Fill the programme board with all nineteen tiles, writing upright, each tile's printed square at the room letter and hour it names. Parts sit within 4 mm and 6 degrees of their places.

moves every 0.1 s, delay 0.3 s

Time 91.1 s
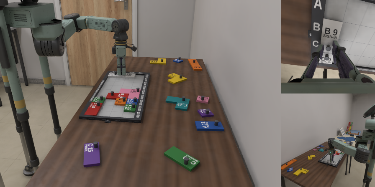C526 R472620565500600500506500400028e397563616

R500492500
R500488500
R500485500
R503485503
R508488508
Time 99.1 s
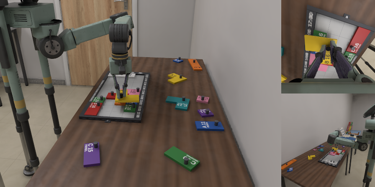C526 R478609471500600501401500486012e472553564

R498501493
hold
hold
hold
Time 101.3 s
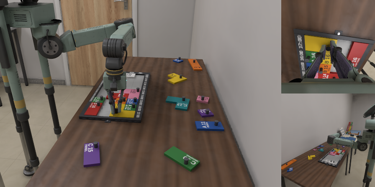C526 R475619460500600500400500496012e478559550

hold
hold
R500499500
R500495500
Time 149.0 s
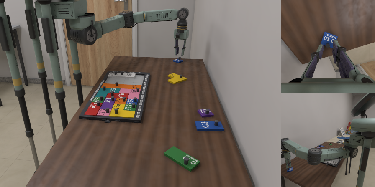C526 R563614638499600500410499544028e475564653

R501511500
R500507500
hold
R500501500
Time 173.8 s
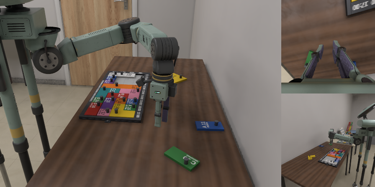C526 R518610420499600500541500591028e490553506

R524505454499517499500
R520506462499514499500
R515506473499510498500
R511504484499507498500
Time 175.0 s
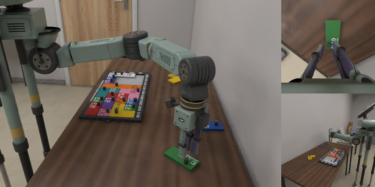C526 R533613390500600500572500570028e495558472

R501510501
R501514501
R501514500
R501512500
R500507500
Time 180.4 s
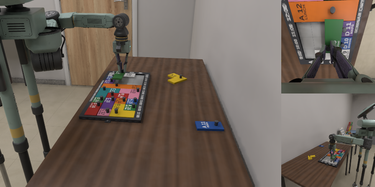C526 R474611551500600500401500512012e385554564

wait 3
R501500500500499500500
R502501500500498500500
R502504500
R502508500
R501511500
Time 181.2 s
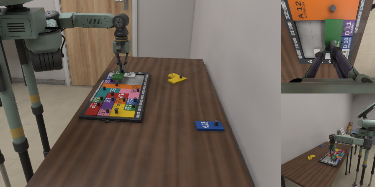C526 R474611551500600500401500510012e385554564

R500512500
R500511500
R500509500
R498506500
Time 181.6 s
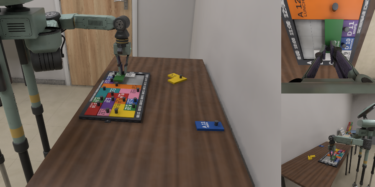C526 R475615551500600500400500510012e385556565

R497503500
R498502500
R499502500
hold
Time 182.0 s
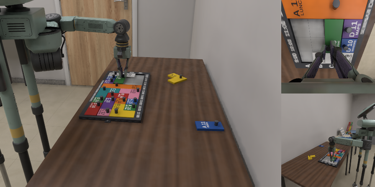C526 R475618551500600500400500510012e385557565

hold
R500500500500499500516
hold
hold
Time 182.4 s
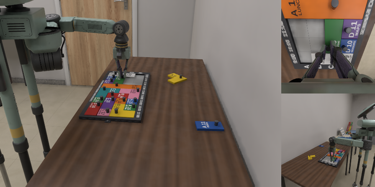C526 R474619551500600500400500510012e384557565

hold
hold
hold
hold
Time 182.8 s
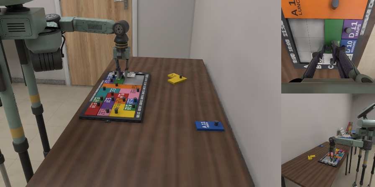C526 R474619551500600500400500509028e384557565

R500496500
R500490500
R500486501
R502484501
R508486501
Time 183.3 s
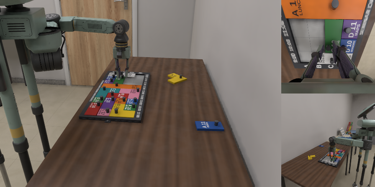C526 R474618551500600500400500509028e384557565

R519490501
R538494502
R554496504
R563498505
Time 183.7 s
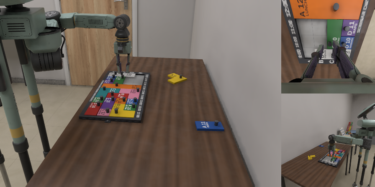C526 R477612552500600500400500509028e386554565

R563500505
R566500505
R564501505
R566501505500501499500
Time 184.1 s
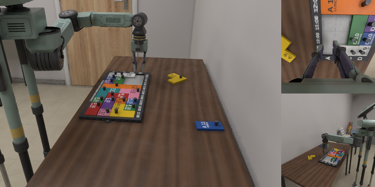C526 R500610554500600500400500509028e407553567

R565503505
R561505505501500499500
R555507504
R545507504
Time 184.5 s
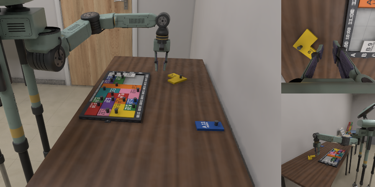C526 R532610556499600499400499509028e442555559

R532506503
R518503502
R508502502
hold
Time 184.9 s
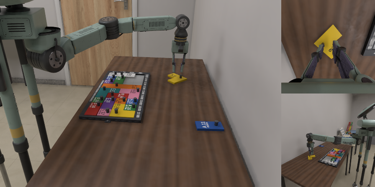C526 R550613557499600499400499509028e459558550

hold
R500500500
hold
hold
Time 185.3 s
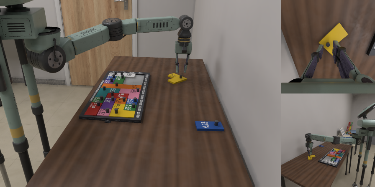C526 R553613558500600499400500509028e464559546

R501505500
R501511500
R501514499
R501514500
R501511500
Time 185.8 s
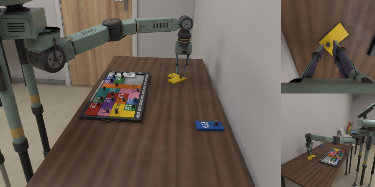C526 R554616558500600500400500509028e464560546

R500507500
hold
R500501500
hold
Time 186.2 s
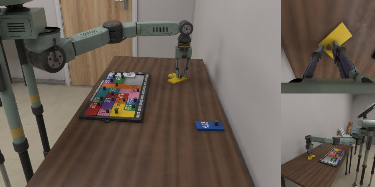C526 R554620558500600500400500509028e464562547

hold
R500500500500500500472
hold
hold
hold
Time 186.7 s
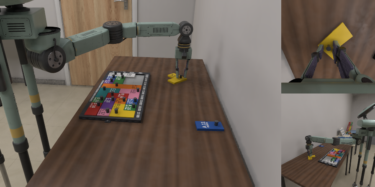C526 R554621558500600500400500509028e464562547

hold
hold
hold
hold
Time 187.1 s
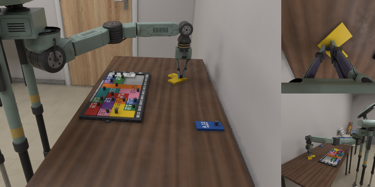C526 R554621558500600500400500509013e464562547

R500499500
R500493500
R500486500
R500481500
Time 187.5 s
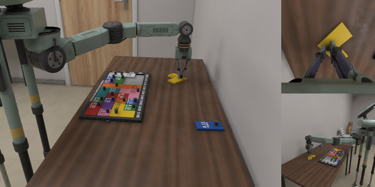C526 R554621558500600500400500509012e464562547

R499479500
R494480499500502500500
R485486498500505500500
R472490496500510500500
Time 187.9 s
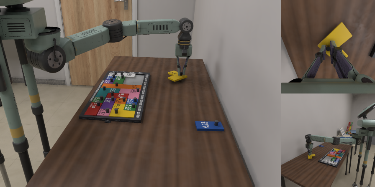C526 R554614558500600500400500509012e464559546

R461493494500515500500
R454497493499517501500
R451499493499518501500
R452500493499518501500
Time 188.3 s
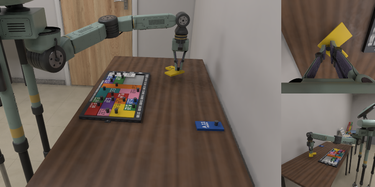C526 R547609557501600500402500517012e457556551

R452500493499518501500
R453501493499518501500
R452502493499518501500
R454503493500518501500
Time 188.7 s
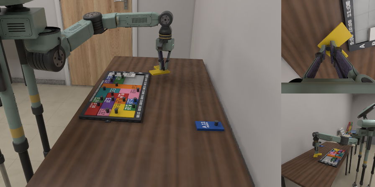C526 R524608553501600501411501546012e432554563

R460504493500516501500
R468505494499512501500
R477504497499509501500
R487503498
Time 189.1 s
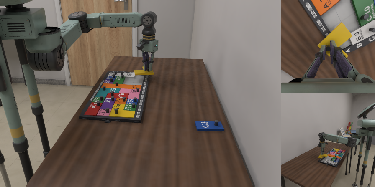C526 R507609550501600501424500565012e417555566

R494501499500502501500
hold
hold
R500500500
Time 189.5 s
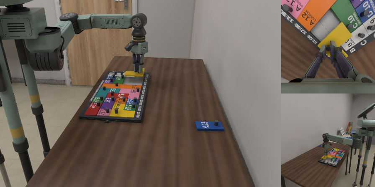C526 R496611549501600500434500575012e407556567

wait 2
R500506501500501500500
R500511501500502500500
R500513500
R500512500500501500500
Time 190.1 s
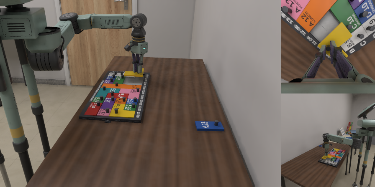C526 R496611549500600500434500575012e407557567

R500511500
R500509500
R501506502
R501503503
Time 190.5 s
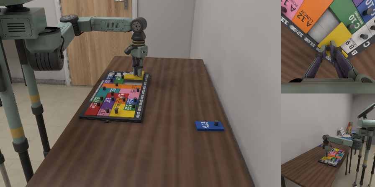C526 R496616549500600500436500577012e407559568

R501502502
R500502501
hold
hold
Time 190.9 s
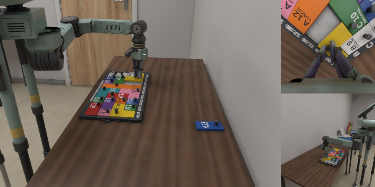C526 R496619549500600500436500577012e407560568

hold
R500500500500500500516
hold
hold
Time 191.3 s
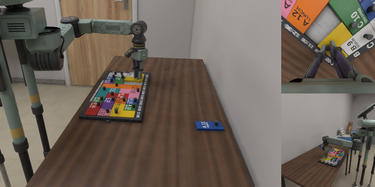C526 R496619549500600500436500577012e407561568

R500500500
hold
hold
R500498500
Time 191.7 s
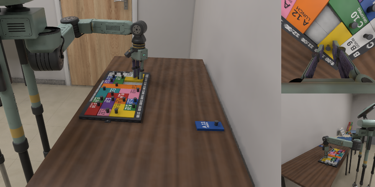C526 R496619550500600500436500577028e407561568

R500493500
R500488500
R500485500
R503485497
R507488490
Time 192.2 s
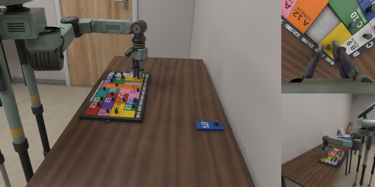C526 R496618550500600500436500577028e407560568

R515492478
R525495463
R533496452
R535498450
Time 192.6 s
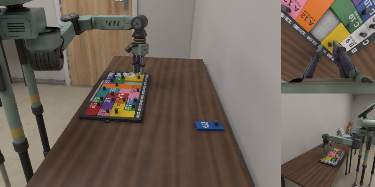C526 R498611547500600500436500577028e412556567

R535500449
R534501450
R535500449
R535499450
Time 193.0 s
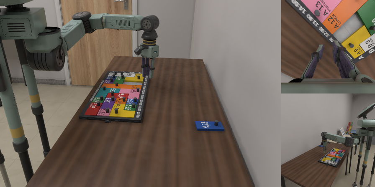C526 R510610529500600500436500577028e428554564

R535500449
R534500450
R535500449
R534500449
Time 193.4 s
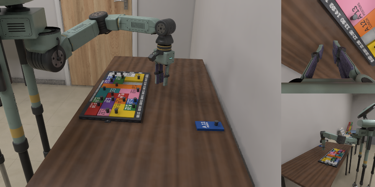C526 R528610504499600500436499577028e455553552

R535500449
R536500449
R536501449
R535502450
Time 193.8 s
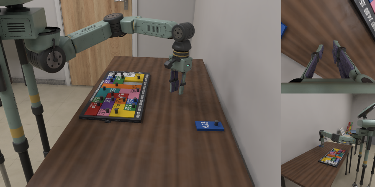C526 R541610484499600500436499577028e470553539

R533504452
R532506454
R528506461
R521505471
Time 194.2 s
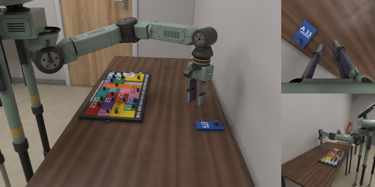C526 R558610459499600500436499577028e489555511

R514504483
R507503493
hold
R501500500
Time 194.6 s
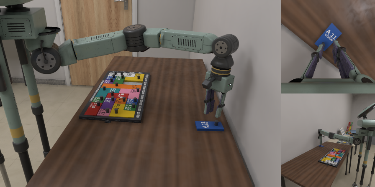C526 R569613443499600500436499577028e494558492

hold
hold
hold
hold
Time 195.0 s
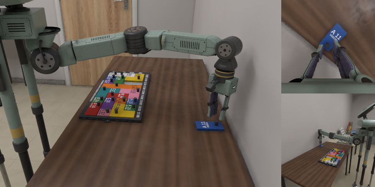C526 R570613442500600500436500577028e494558491

R501505500
R502511500
R502515500
R501515500
R501511500
R501507501
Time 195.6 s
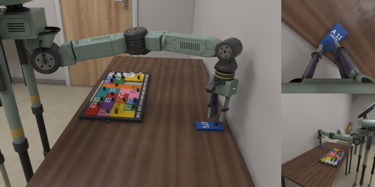C526 R571616442500600500436500577028e495560491

R500503500
hold
R500500500
hold
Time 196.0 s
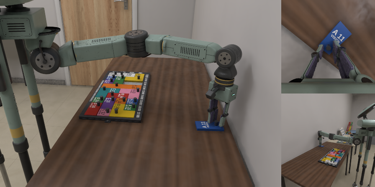C526 R571621442500600500436500577028e495562491

R500500500500500500472
hold
hold
hold
hold
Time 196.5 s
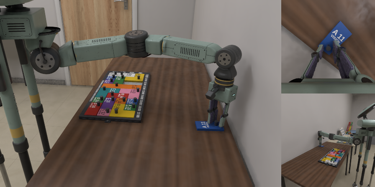C526 R571621442500600500436500577027e495562491

hold
hold
hold
R500499500
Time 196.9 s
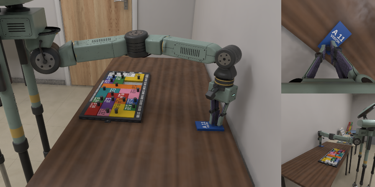C526 R571621442500600500436500577012e495562491

R500494500
R500487500
R500481500
R499478501500499500500
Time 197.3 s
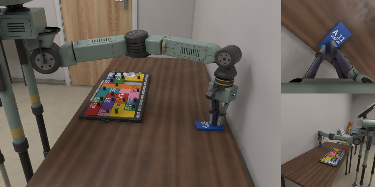C526 R571620442500600500436500577012e495561491

R496481505500496500500
R490485510500491500500
R481490520500481500500
R473494530500473501500
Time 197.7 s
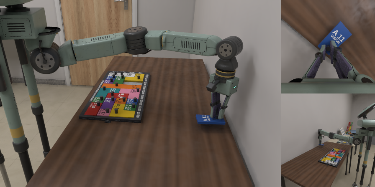C526 R570611443500600500434500575012e494557492

R469497535500469501500
R468499535499468501500
R468500534499468501500
R468500535500468502500
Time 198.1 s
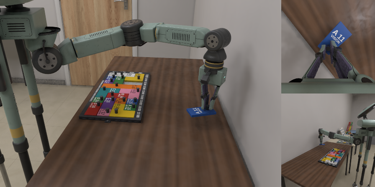C526 R560608454501600500412501547012e488553510

R468500535500468502500
R467500536500467501500
R467500535500467501500
R468500535500468501500
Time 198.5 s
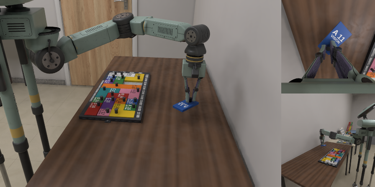C526 R546608469501600500400501500012e477549529

R468500536500468501500e463486529
R468500534499468501500e464494528
R467500535500468501500e464504529
R469500535500469501500e463503526
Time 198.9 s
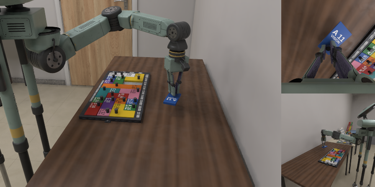C526 R533608483501600500409501459012e466545540

R468501536500467501500
R468500535500467501500
R468500534500468501500e459506520
R468500535500468501500e458511519
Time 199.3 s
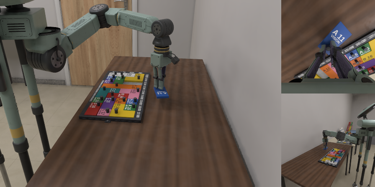C526 R517608500501600500444500417012e445543555

R468500535500468500500
R468500535500468500500
R468501535500468501500
R469502534500469501500
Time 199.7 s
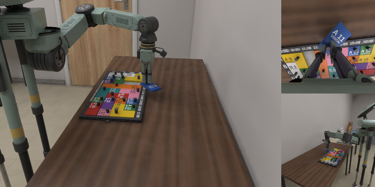C526 R505609513500600500484500401012e431545561

R470503532500471501500
R472504530500473501500
R478505524500478500500
R485504516500485500500
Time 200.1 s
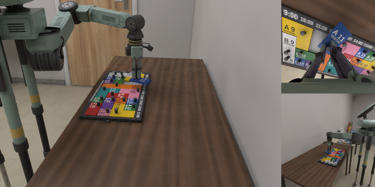C526 R491609528501600500531500405012e410543564

R492502509501492501500
R496501505501496501500
R499500501500499500500
R500500500
